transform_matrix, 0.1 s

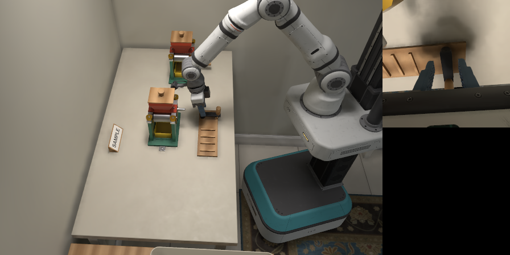R 519 -139 57, -20 7 -98, -31 -95 0, 40. Base. Camera 817 802 1142, -16 -61 -77, -97 26 -1
matrix: 0.927 -0.314 -0.204 0.519 -0.306 -0.949 0.071 -0.139 -0.216 -0.003 -0.976 0.057; gripper: 0.040
base: 0.000 0.000 0.000

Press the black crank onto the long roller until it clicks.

matrix: 0.926 -0.315 -0.207 0.520 -0.306 -0.949 0.073 -0.140 -0.219 -0.004 -0.976 0.037
